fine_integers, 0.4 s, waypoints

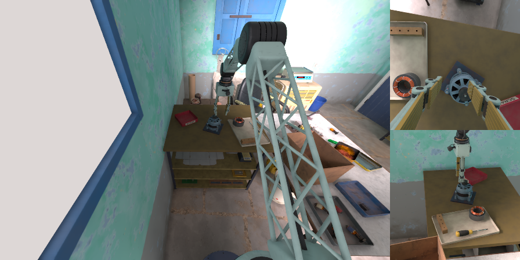R 1016 8 205, 0 0 -100, -4 100 0, 70. Base. Camera 64 211 837, 75 1 -66, 1 -100 0
101647,755,20488,664,-31384,-7,6974,0,0,0

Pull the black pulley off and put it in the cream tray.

105224,4478,18647,659,-31415,-24,6974,2,-11,0
